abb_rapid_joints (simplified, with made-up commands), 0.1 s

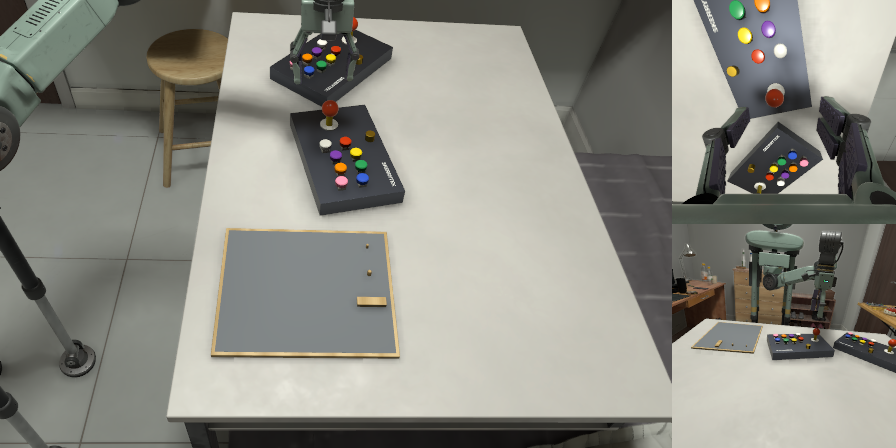R joints -58 107 78 76 76 105 73, 772 178 163, 1 0 -100, -100 8 -1, 80. Torso joints 574. Camera 649 -707 789, 13 64 -76, 99 -11 7
MoveAbsJ [-58.1,107.1,78.1,75.8,76.2,104.8,73.0], v10, fine, tool0;
g_MoveTo 79.9;
Set_torso [574.3];

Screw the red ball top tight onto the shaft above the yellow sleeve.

MoveAbsJ [-58.3,108.8,76.6,75.6,74.6,106.6,72.6], v200, fine, tool0;
g_MoveTo 82.1;
